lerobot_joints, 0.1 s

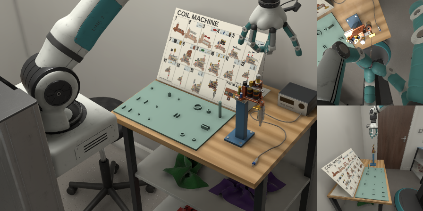R joints 17 40 72 -1 68 147, 678 -186 369, -2 -1 -100, -96 -28 2, 3, tips 0 -9 133, 89 -29 145, 5 8 133, -6 7 132, -89 -29 145. Torso joints 839. Base. Camera -444 -944 1162, 54 60 -59, 71 -70 -6
{"j1.pos": 16.5, "j2.pos": 40.4, "j3.pos": 72.1, "j4.pos": -0.9, "j5.pos": 68.2, "j6.pos": 147.4, "grip.pos": 2, "thumb_x.pos": 0.0, "thumb_y.pos": -9.2, "thumb_z.pos": 132.7, "index_x.pos": 89.5, "index_y.pos": -29.2, "index_z.pos": 145.2, "middle_x.pos": 4.8, "middle_y.pos": 8.1, "middle_z.pos": 132.7, "ring_x.pos": -6.0, "ring_y.pos": 7.2, "ring_z.pos": 132.1, "little_x.pos": -88.8, "little_y.pos": -29.3, "little_z.pos": 144.9, "t1.pos": 838.6, "forward.pos": 0.0, "left.pos": 0.0, "turn_left.pos": 0.0}

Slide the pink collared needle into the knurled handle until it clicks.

{"j1.pos": 16.5, "j2.pos": 40.3, "j3.pos": 72.1, "j4.pos": -0.9, "j5.pos": 68.3, "j6.pos": 147.4, "grip.pos": 0, "thumb_x.pos": 0.0, "thumb_y.pos": -5.7, "thumb_z.pos": 129.7, "index_x.pos": 89.3, "index_y.pos": -29.3, "index_z.pos": 145.3, "middle_x.pos": 2.8, "middle_y.pos": 4.0, "middle_z.pos": 129.7, "ring_x.pos": -3.1, "ring_y.pos": 5.2, "ring_z.pos": 130.1, "little_x.pos": -89.8, "little_y.pos": -29.3, "little_z.pos": 144.9, "t1.pos": 838.6, "forward.pos": 0.2, "left.pos": 0.0, "turn_left.pos": 0.0}
